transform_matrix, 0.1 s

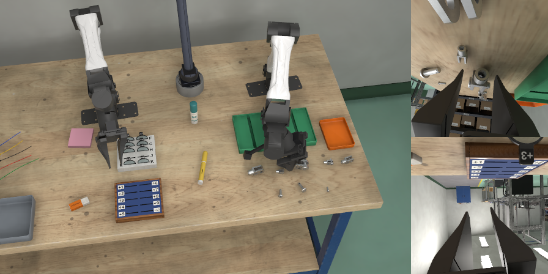R 358 -292 107, 88 5 -48, -13 98 -14, 32. L 411 249 22, 18 54 -82, -95 32 0, 46. Camera 1292 -172 1394, -60 10 -79, 20 98 -2
right matrix: -0.461 -0.131 0.878 0.358 -0.188 0.981 0.048 -0.292 -0.867 -0.143 -0.477 0.107; gripper: 0.032
left matrix: -0.261 -0.948 0.183 0.411 -0.780 0.319 0.538 0.249 -0.569 -0.003 -0.823 0.022; gripper: 0.046

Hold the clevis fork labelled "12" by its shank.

left matrix: -0.264 -0.948 0.178 0.409 -0.778 0.319 0.542 0.250 -0.570 0.004 -0.822 0.016
